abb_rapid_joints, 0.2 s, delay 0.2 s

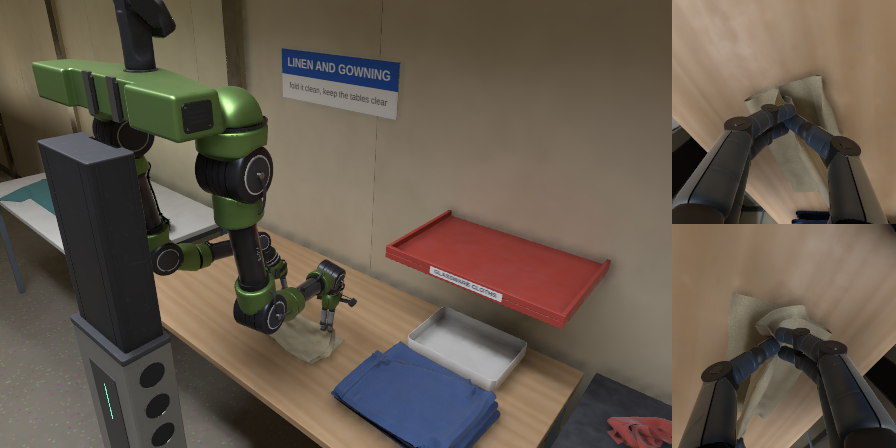R joints -11 2 81 15 -54 158, 493 -115 87, -15 0 -99, -87 -47 13, 0, tips 0 -13 143, 12 -1 144, -12 -1 144. L joints -6 1 83 19 -56 152, 490 147 86, -15 0 -99, 86 -48 -13, 0, tips 0 9 144, 12 3 144, -12 -1 145. Torso joints 804. Base. Camera -524 -1007 1107, 69 58 -43, 65 -76 1
T_ROB_R: MoveAbsJ [-10.9,2.5,81.3,15.1,-54.2,158.3], vmax, fine, tool0;
T_ROB_R: g_MoveTo 0.0;
T_ROB_R: Set_thumb [0.0,-12.7,142.7];
T_ROB_R: Set_index [11.5,-1.0,144.1];
T_ROB_R: Set_middle [-11.5,-0.6,144.0];
T_ROB_L: MoveAbsJ [-6.0,1.3,82.5,18.5,-55.9,151.9], vmax, fine, tool0;
T_ROB_L: g_MoveTo 0.0;
T_ROB_L: Set_thumb [0.0,9.3,143.7];
T_ROB_L: Set_index [11.5,3.4,144.0];
T_ROB_L: Set_middle [-11.5,-0.6,145.0];
Set_torso [803.8];
Set_base [0.0,0.0,0.0];

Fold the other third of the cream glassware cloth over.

T_ROB_R: MoveAbsJ [-11.8,-8.7,101.1,15.8,-55.2,154.6], vmax, fine, tool0;
T_ROB_R: Set_thumb [0.0,8.9,130.6];
T_ROB_R: Set_index [11.5,-16.9,135.1];
T_ROB_R: Set_middle [-11.5,-16.3,135.1];
T_ROB_L: MoveAbsJ [-6.6,-9.1,101.6,19.9,-57.0,147.8], vmax, fine, tool0;
T_ROB_L: Set_thumb [0.0,-14.0,130.1];
T_ROB_L: Set_index [11.5,19.1,134.7];
T_ROB_L: Set_middle [-11.5,18.0,134.2];
